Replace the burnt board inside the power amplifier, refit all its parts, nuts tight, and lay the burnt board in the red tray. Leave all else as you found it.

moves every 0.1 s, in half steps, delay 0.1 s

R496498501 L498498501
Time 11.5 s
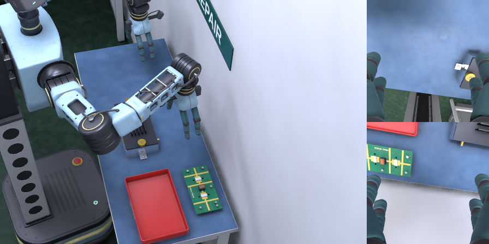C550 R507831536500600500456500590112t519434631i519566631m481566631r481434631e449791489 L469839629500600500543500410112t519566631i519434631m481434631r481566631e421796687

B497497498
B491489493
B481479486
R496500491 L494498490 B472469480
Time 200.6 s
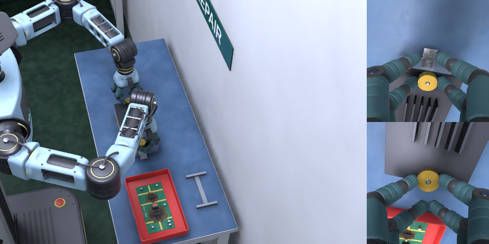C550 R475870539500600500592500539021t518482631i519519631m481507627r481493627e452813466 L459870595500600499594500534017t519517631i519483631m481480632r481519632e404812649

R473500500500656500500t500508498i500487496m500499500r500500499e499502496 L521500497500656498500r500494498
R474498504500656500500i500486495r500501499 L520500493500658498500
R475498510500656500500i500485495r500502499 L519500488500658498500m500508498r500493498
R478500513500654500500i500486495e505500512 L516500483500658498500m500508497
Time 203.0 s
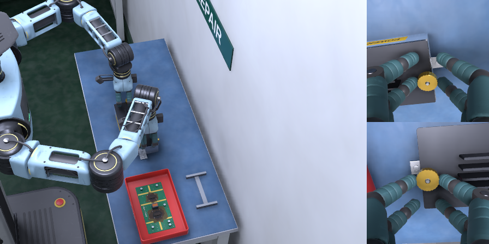C550 R478870545499600500471500596023t518480631i519520631m481518631r481482630e453813472 L456870590500600500480500598020t519518631i519482631m481479631r481520631e406811648

R498500481500608498500t500512496i500481493m500484494r500516494 L498498516500606500500t500491496i500513495m500514495r500486495
R495498476500642500500t500513496i500481493m500488495r500512495 L501498521500638500500t500501500i500500501m500504500r500497500
R492498475500654500500e497500479 L505498522500648500500
R487498476500656500500e495498478 L509498521500650500500i500494502m500504500r500497500
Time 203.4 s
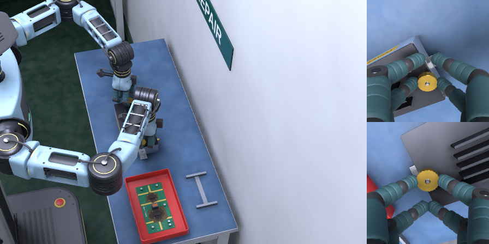C550 R478870543500600500513500599020t518482630i519518630m481506627r481494626e453813470 L456870591500600500521500598007t519512629i519489629m481480631r481519631e405811648

R482498479500656500500i500480492e495498480 L514500518500652500500m500505500r500496500
R477500484500656500500e496500483 L517500514500652500500m500506499r500495499
R474500490500656500500e495500486 L520500509500654500500m500507499r500495499
R473500493500658502500e498500491 L522500503500652498500
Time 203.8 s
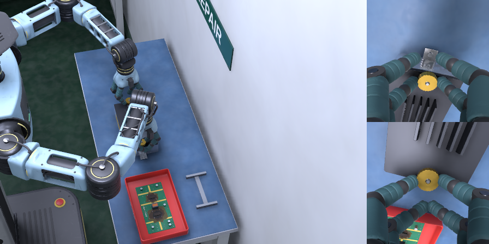C550 R476870539500600500590500544020t518482630i519519631m481506627r481494626e452813466 L459870595500600500592501539018t519517631i519483631m481480632r481519632e404812649

R473498500500658502500e499502496 L521500499500652498500m500507498r500494498
R472498504500658500500e500502500 L520500495500652498500m500508498
R475498510500656500500e501502504 L519500490500652498500r500493498
R478500515500656500500e503500511 L518500486500652498500m500509498
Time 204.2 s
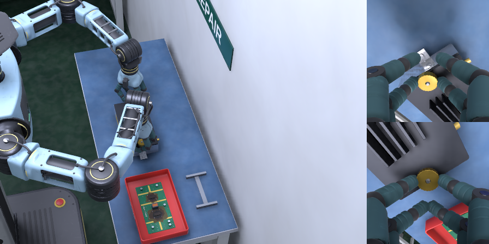C550 R472870539500600500591500458020t518482630i519519631m481506627r481494626e451813465 L463870594500600500590500456018t519517631i519483631m481481632r481519632e406812647

R481500518500656500500e504500515 L513500480500652498500m500509497r500492497
R485498519500648500500t501511496i500481493m500494498r500505498e506500518 L509500480500644500500
R490498514500608500500 L506500485500604500500m500510497r500491497
R494498509500562500500 L502500490500560500500
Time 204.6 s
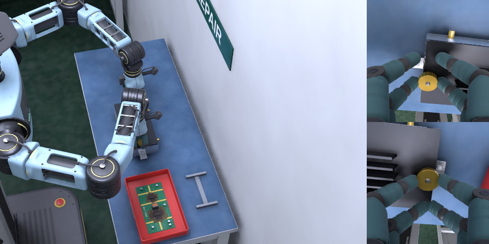C550 R469870542500600500528500404020t518482630i519519631m481506627r481494627e452813467 L465870592500600500528500404018t519517631i519483631m481481632r481519631e409812644

Lr500490497
Rt500511496i500482493m500496498r500505498 Lm500510496
Rt500510497i500483494r500504498 Lm500511496
Rm500497498 Lr500489497
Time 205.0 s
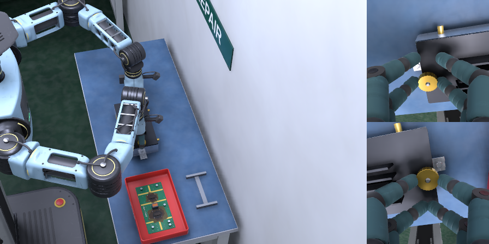C550 R469870543500600500510500401020t519482630i519518631m481506627r481494627e452813468 L465870591500600500511500401018t519517631i519483631m481481632r481519631e409812643

R499500494500472500500t500505498i500492497m500498499r500502499 L497498503500474498500t500509500i500491500m500502497r500498498
R501500488500426500500t500501500i500500499m500499500r500501500 L493498511500428498500m500501497r500500498
R507500481500382500500t500498500i500502500m500502500r500498500 L490498516500384500500m500500497r500501498
R511498480500356500500t500496500i500504500m500504500r500496500e497498485 L485498519498360500500t500502500m500499498r500501498
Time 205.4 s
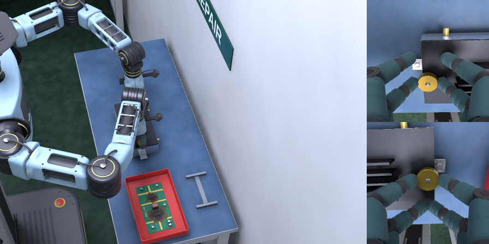C550 R469870542500600500532500405023t519481631i519520631m481507627r481493627e452813467 L465870592500600500531500405032t519525631i519477631m481480630r481520630e409812644

R517498481500346500500t500493500i500506500m500512502r500488502e497496487 L482500516500352500500m500498499r500502499
R520498486502344500500t499493500i500507500m500514503r500486503e499496494 L478500513500350500500m500498500r500502500
R521498491500344500500t499497500i500503500m500513503r500487503e500500498 L477500509500348500500m500497501r500503501
R522500495500344500500e501502502 L476498505500348500500m500496502
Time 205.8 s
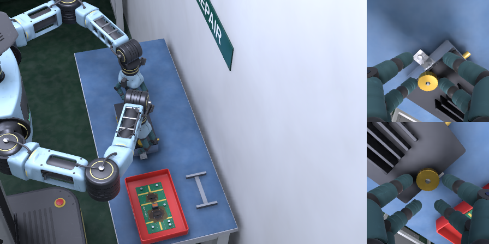C550 R472870539500600500592500462037t519473631i519526631m481518629r481482629e451813465 L462870594500600500591500459035t519526631i519475631m481478629r481522629e407812647

R523498499500344500500t500501500i500499500m500505501r500495501e502500509 L475498500500348500500m500497502r500503501
R523498506500344500500t500501500e505500514 L475498494500348502500r500502501
R520498511500344500500e506500518 L478500490500348502500
R517500516500342500500e507502522 L479500485500348500500
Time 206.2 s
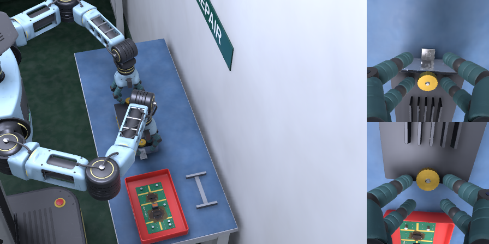C550 R476870539500600500589500546036t518474631i519526631m481524631r481476631e452813466 L459870595500600500591500542035t519526631i519474631m481475631r481525631e405812649

R512500519500342500500t500504500i500495500m500496500r500504500e506502524 L482500481500348500500t500495500i500505500m500504500r500496500
R509500523500342498500e508502527 L487498478500348500500
R502498525502344499500t500504500m500496500r500504500e508500527 L491498477498348500500t500495500m500505500r500495500e508496492
R498498524500344500500t500504500i500495500m500496500r500504500e505500524 L497498477498348500500t500495500i500504500m500504500r500496500e511494488
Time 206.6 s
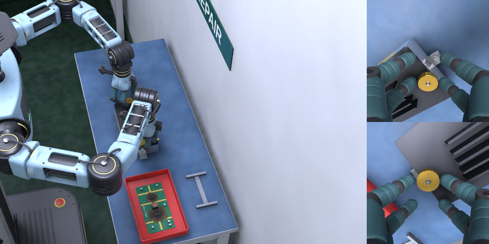C550 R478870542500600500520500598028t518477631i519522631m481521631r481479631e453813470 L456870592500600500528500596027t519521631i519478631m481478631r481522631e405812649

R496498516500396500500t500504500m500496500r500504500 L497498485500400500500i500504500m500504500r500496500
R498498501500490500500t500501500i500499500m500499500r500501500 L499498498500490500500t500499499i500503499m500503499r500497499
R501498488500578500500t500504499i500492498m500493498r500507498 L497500512500576500500t500496498i500508497m500508497r500492497
R499500477500630500500t500509497i500485494m500486495r500513495 L499500520500626500500t500492497i500514495m500515495r500485495
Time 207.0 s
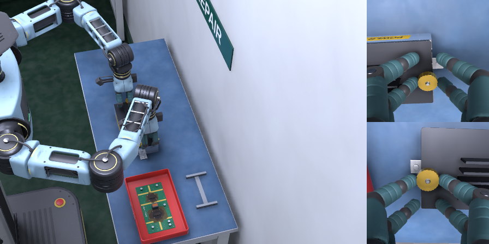C550 R478870544500600500475500597024t518480631i519520631m481518631r481482631e453813472 L456870590500600500485500599019t519518630i519482630m481480631r481520631e406811647

R494500474500650500500t500512495i500481492m500483493r500517493e497498479 L503500521500644500500t500490496i500515494m500518493r500482493
R490500475500654500500r500512495e494496476 L507498520500650500500
R485498478500656500500t500513496i500480492m500492497r500508497e495496478 L512498519500652500500t500497499i500505498
R480498481500656500500e495500480 L515498516500652500500t500499500i500502499
